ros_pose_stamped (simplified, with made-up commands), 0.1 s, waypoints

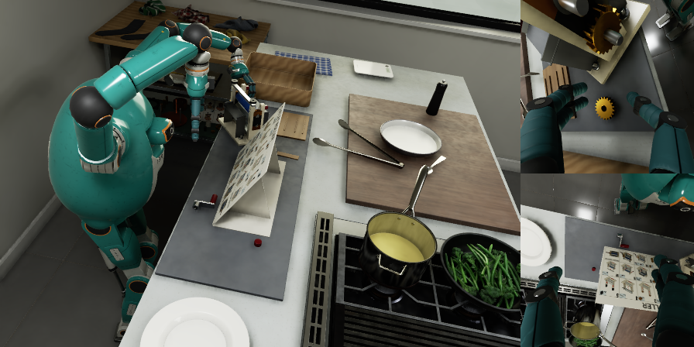R 277 -265 405, 0 0 -100, 0 100 0, 126, tips 0 -75 146, 12 74 147, -12 74 147. L 472 468 79, 23 -57 -79, -71 46 -54, 56, tips 0 37 146, 12 -36 147, -12 -36 147. Base. Camera 303 -1328 1078, 12 77 -62, 99 -8 10
right_pose: {position: {x: 0.2773, y: -0.2649, z: 0.4052}, orientation: {x: 0.001, y: 1.000, z: 0.002, w: 0.001}}
right_gripper: {position: 0.1261}
right_thumb: {thumb_x: 0.0000, thumb_y: -0.0749, thumb_z: 0.1456}
right_index: {index_x: 0.0115, index_y: 0.0736, index_z: 0.1467}
right_middle: {middle_x: -0.0115, middle_y: 0.0736, middle_z: 0.1467}
left_pose: {position: {x: 0.4723, y: 0.4675, z: 0.0790}, orientation: {x: 0.406, y: -0.853, z: 0.326, w: 0.022}}
left_gripper: {position: 0.0556}
left_thumb: {thumb_x: 0.0000, thumb_y: 0.0369, thumb_z: 0.1459}
left_index: {index_x: 0.0115, index_y: -0.0361, index_z: 0.1466}
left_middle: {middle_x: -0.0115, middle_y: -0.0356, middle_z: 0.1467}
base: {forward: 0.0000, left: 0.0000, turn_left: 0.000}

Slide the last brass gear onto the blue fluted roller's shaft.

right_pose: {position: {x: 0.2776, y: -0.2650, z: 0.4051}, orientation: {x: 0.000, y: 1.000, z: 0.000, w: 0.000}}
left_pose: {position: {x: 0.4930, y: 0.4714, z: 0.0748}, orientation: {x: 0.360, y: -0.912, z: 0.198, w: 0.003}}
left_gripper: {position: 0.0558}
left_thumb: {thumb_x: 0.0000, thumb_y: 0.0369, thumb_z: 0.1460}
left_index: {index_x: 0.0115, index_y: -0.0357, index_z: 0.1473}
left_middle: {middle_x: -0.0115, middle_y: -0.0357, middle_z: 0.1468}
base: {forward: -0.0001, left: -0.0003, turn_left: 0.000}
